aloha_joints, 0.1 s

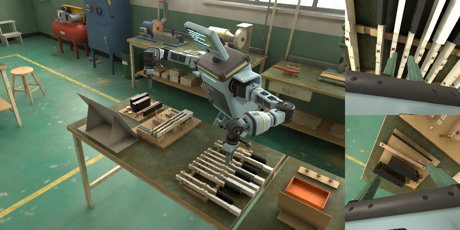R joints 126 54 -84 104 -81 102 -108, 490 -288 222, 0 0 -100, 35 94 1, 110. L joints 107 94 -87 105 89 -84 -55, 375 557 83, 0 0 -100, 91 41 0, 26. Torso joints 411. Base. Camera 1177 1442 1032, -39 -77 -50, -90 44 1
[1.871, 1.640, -1.519, 1.831, 1.557, -1.468, -0.960, 0.23, 2.194, 0.944, -1.465, 1.815, -1.415, 1.773, -1.890, 1.00, 0.411, 0.000, 0.000, 0.000]

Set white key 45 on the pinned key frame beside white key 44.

[1.873, 1.644, -1.518, 1.839, 1.556, -1.470, -0.955, 0.23, 2.194, 0.950, -1.465, 1.820, -1.414, 1.773, -1.891, 1.00, 0.411, 0.026, 0.024, 0.000]
